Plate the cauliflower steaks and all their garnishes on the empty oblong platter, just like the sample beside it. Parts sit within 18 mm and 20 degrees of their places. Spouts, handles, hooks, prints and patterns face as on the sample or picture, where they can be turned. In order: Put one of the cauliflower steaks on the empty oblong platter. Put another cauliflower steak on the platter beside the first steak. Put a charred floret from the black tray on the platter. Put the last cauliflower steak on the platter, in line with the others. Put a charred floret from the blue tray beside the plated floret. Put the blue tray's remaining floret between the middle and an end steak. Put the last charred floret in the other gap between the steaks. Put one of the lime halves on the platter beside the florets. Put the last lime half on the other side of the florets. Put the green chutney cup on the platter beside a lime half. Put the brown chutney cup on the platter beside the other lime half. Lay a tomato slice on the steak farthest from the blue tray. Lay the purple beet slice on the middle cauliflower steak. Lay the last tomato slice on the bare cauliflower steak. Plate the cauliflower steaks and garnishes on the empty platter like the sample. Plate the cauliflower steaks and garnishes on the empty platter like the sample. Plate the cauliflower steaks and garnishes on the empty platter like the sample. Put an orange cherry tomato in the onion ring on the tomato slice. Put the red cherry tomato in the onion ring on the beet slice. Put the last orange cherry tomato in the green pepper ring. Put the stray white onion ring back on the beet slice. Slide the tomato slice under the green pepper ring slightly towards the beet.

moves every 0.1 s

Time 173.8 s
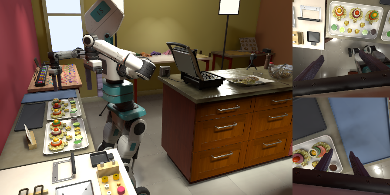C520 R325646675500600500510500600060e352584745 L433601532500600500442500582128e499567520

R506503451500496500500
R507502453499496500500
R506503457499496500500
R505505466499496500500
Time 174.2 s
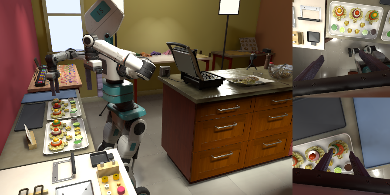C520 R328647655500600501503499600060e339583729 L433601532500600500442500582128e499568520

R503506476499496500500
R501504488499497500500
hold
hold
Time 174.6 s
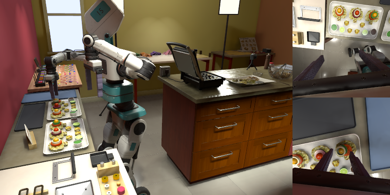C520 R329649648500600500499500600060e336584723 L433601532500600500443500582128e499568520

hold
hold
R500513501500505500500
R500525501500509501500
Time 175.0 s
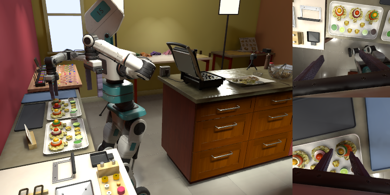C520 R329651648500600500502500600060e336585723 L433601532500600500442500582128e499568520

R500523500500506501500
R500513500500502500500
R501505503
R500501505
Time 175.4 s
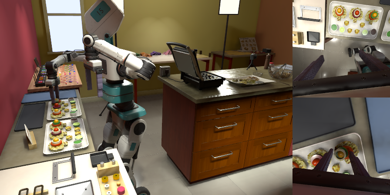C520 R330658649500600500508500600060e337587724 L433601531500600500442500582128e499568520

R500500507
R501500508
R501500508
R501500508
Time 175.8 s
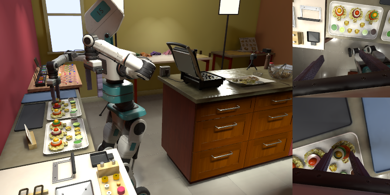C520 R330658652500600500508500600060e338587727 L433601532500600500442500582128e499568520

R501500508
R500500507
R500500506
R501500504
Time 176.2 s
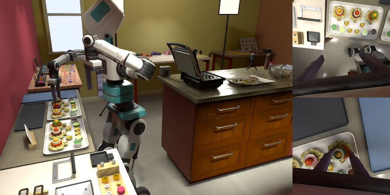C520 R330658655500600500508500600060e340587730 L433601532500600500442500582128e499568520

R500499501
R499498498
R499495495
R498492495e496494495
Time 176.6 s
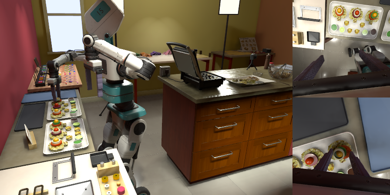C520 R330657655500600500508500600060e339587729 L433601532500600500442500582128e499568520

R499494497
R500497499
R500500500
hold
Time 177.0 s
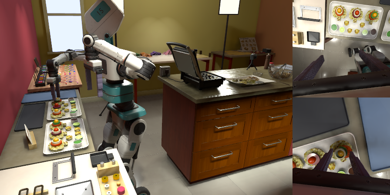C520 R329655654500600500508500600060e339585728 L433601532500600500442500582128e499568520

hold
R502501498
R503502497500500500478
hold
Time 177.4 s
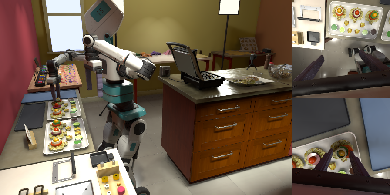C520 R330656653500600500508500600060e339585728 L433601532500600500442500582128e499568520

hold
hold
R500499500
R500498500
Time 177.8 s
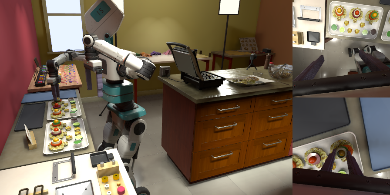C520 R330656653500600500508500600038e339585728 L433601532500600500442500582128e499568520

R500496500
R500493501
R500491501
R500489500
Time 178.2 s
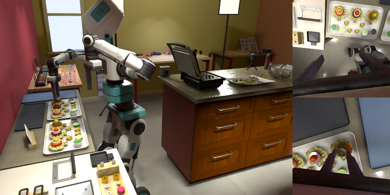C520 R330652653500600500508500600038e339585728 L433601532500600500442500582128e499568520

R500489500
R500493500
hold
R500500500
hold
R500499500
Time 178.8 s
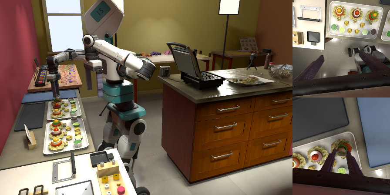C520 R330650653500600500508500600038e339584728 L433601532500600500442500582128e499568520

R500497500
R500495500
R500492500500500498500
R500490499500500496500
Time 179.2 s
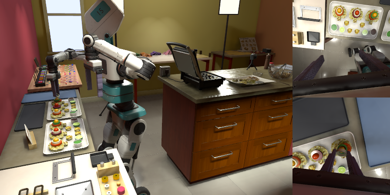C520 R330648653501600500508500600038e339583728 L433601532500600500442500582128e499568520

R502492493499500492500
R504495487499500487500
R507498479499500484500
R509500472498500483500
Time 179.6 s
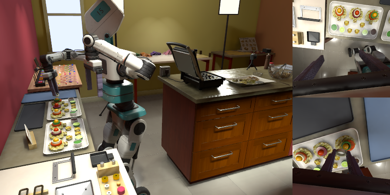C520 R332645648519598499508500600038e336583722 L433601532500600500442500582128e499568520

R510502468498500483500
R510502467498500484500
R510504468498500484500e490506466
R510506471499500485500
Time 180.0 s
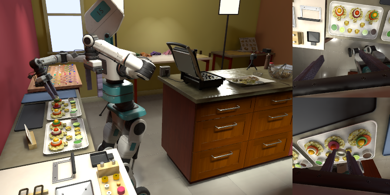C520 R336646635541591497507500600038e331586707 L433601532500600500442500582128e499568520

R508508477499500488500
R505509484499500492500
R502505492499501496500
hold
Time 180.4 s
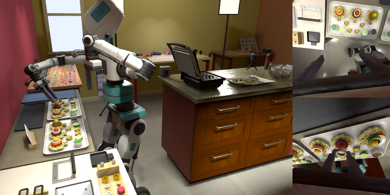C520 R339649626556583496508499600038e330590698 L433601532500600500443500582128e499568520

R500500500499500500500
hold
hold
R500505500
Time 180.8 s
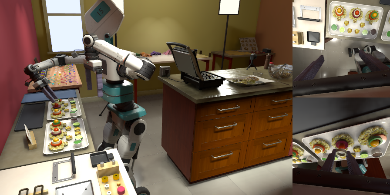C520 R339649626556583496508500600038e330590699 L433601532500600500443500582128e499568520

R501510500
R501511500
R500509500
R499508500
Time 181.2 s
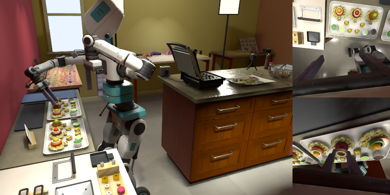C520 R340653626556583496508500600038e330592699 L433601532500600500442500582128e499568520

R500507500
R500506500
R500505500
R500504500
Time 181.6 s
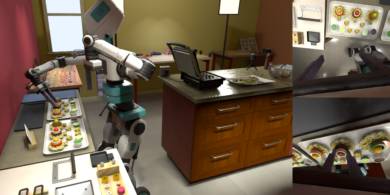C520 R339656626556583496508500600038e330593698 L433601532500600500442500582128e499568520

R500503500500500500514
hold
hold
R500500500
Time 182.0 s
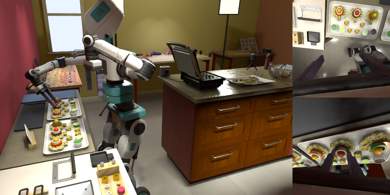C520 R340657626556583496507500600051e330593698 L433601532500600500442500582128e499568520

hold
hold
R500499500
R500495500
R500489500
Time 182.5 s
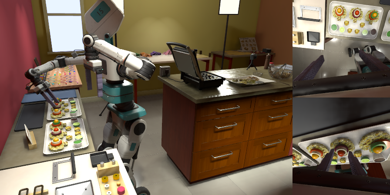C520 R340655626556583496508500600052e330593698 L433601532500600500442500582128e499568520

R500484500
R500481501500500501521
R498481506501501507500
R496482513502502513500
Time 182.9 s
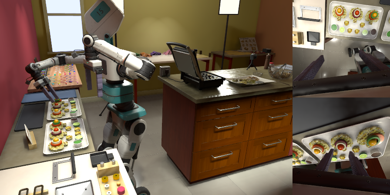C520 R339647628549587496509500600067e330589701 L433601531500600500442500582128e499568520

R493487524502502515500
R490493533502502516500
R488498538502502516500e512487539
R488501539502502516500e514491538
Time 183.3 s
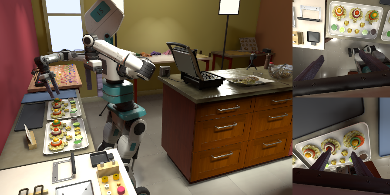C520 R334645643526596496512500599073e333583716 L433601532500600500443500582128e499568520

R489504537503502516500
R490507533503502516500
R492509526503502514500
R495510518502502511500
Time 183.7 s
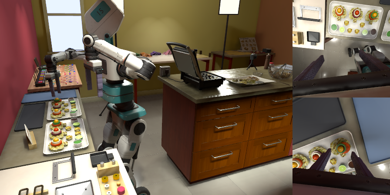C520 R330647655505600499515500599073e340583730 L433601532500600500442500582128e499568520

R498507509502501506500
hold
hold
hold
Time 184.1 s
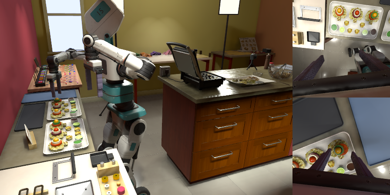C520 R330649657500600500516500599073e341583731 L433601531500600500442500582128e499568520

R500516500500499500500
R500530500500498500500
R500527500
R500515500
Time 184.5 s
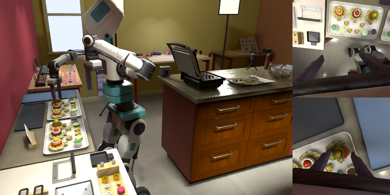C520 R330659657500600501514499599073e340586731 L433601532500600500443500582128e499568520

R500507500
R500505500
hold
hold
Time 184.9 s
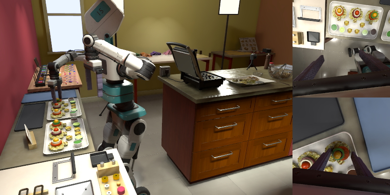C520 R330661657500600500514500599073e340587731 L433601532500600500442500582128e499568520

R500500500500500500481
hold
hold
hold
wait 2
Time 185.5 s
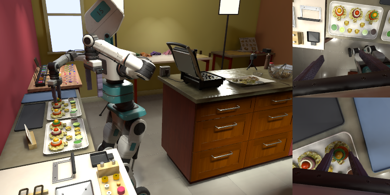C520 R330661657500600500514500599054e340587731 L433601532500600500442500582128e499568520

hold
R500500498
R500499496
R500499495
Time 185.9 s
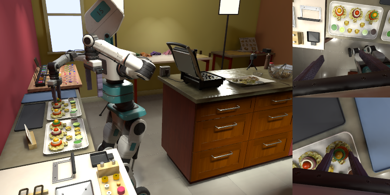C520 R330661656500600501514500599054e340587730 L433601532500600500442500582128e499568520

R500500495
R500500495
R500500496499500500523
hold
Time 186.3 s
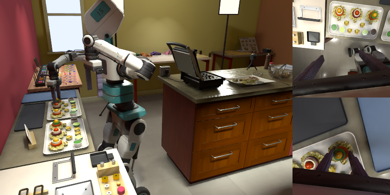C520 R330661654500600500514500599054e339587728 L433601531500600500442500582128e499568520

R500500500500500500500
hold
hold
hold
R500499500
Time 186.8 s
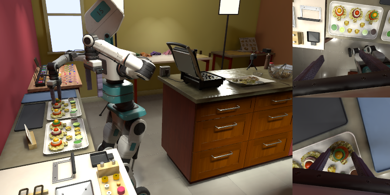C520 R330661654500600500514500599077e339587728 L433601532500600500442500582128e499568520

R500493500
R500485500
R500477500
R500473500e500490499
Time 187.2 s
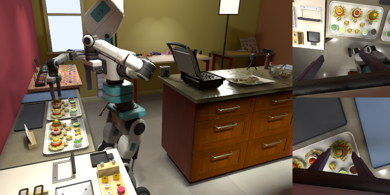C520 R330653654500600500514500599077e339585729 L433601532500600500442500582128e499568520

R500481500e500492499
Re500496499
R500500500
hold
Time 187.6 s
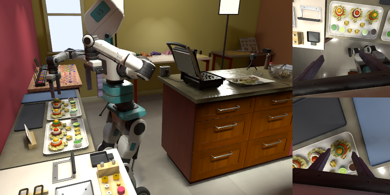C520 R330650654500600500514500599077e339583729 L433601532500600500442500582128e499568520

R500499500500500500530
R500494500
R500486501
R499476505
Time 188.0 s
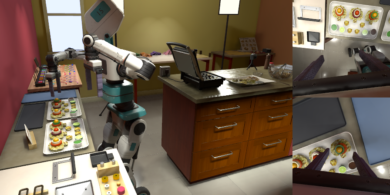C520 R330647654500600500514500599085e339582729 L433601532500600500442500582128e499568520

R498468510
R496466520
R494468530
R493476538
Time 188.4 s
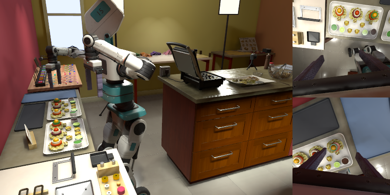C520 R327631665500600500514500599107e343580735 L433601532500600500442500582128e499568520

R492486544
R492494547
R492498547
R492501545
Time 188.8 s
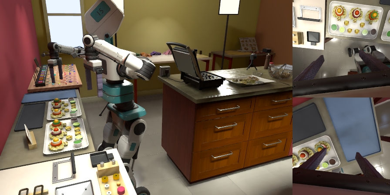C520 R324628685500600499514501599107e355583748 L433601532500600500442500582128e499568520

R492503542
R493504533
R496505522
R498503511
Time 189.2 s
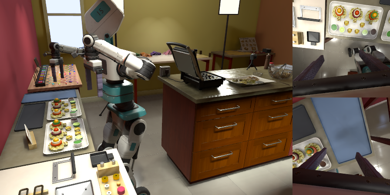C520 R321630698500600500514500599107e364585755 L433601532500600500442500582128e499568520

hold
hold
hold
hold
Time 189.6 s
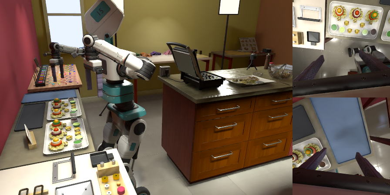C520 R321630698500600500514500599107e364585756 L433601532500600500442500582128e499568520

R500500500
hold
hold
hold
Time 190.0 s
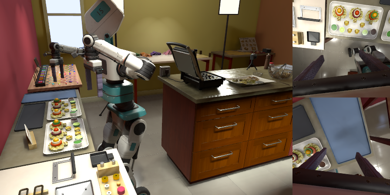C520 R321630698500600500514500599107e364585756 L433601532500600500442500582128e499568520

hold
hold
hold
hold
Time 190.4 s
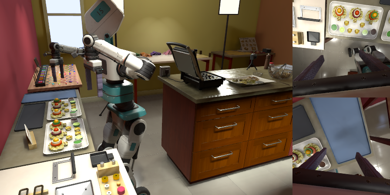C520 R321630698500600500514500599107e364585756 L433601532500600500442500582128e499568520

done
